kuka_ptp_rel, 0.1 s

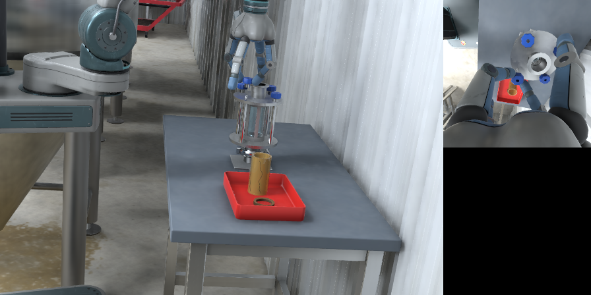R joints 54 -54 9 106 0 64 44, 510 -134 237, 0 0 -100, 72 -69 0, 20, tips 0 -18 157, 102 0 154, 0 21 157, -98 0 155. Torso joints 586. Camera -151 -1603 577, 36 88 -31, 93 -35 10

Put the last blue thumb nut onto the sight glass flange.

PTP_REL {A1 0.08, A2 -0.03, A3 0.20, A4 0.45, A5 -0.03, A6 -0.66, A7 -0.02}
GRIP(5.3)
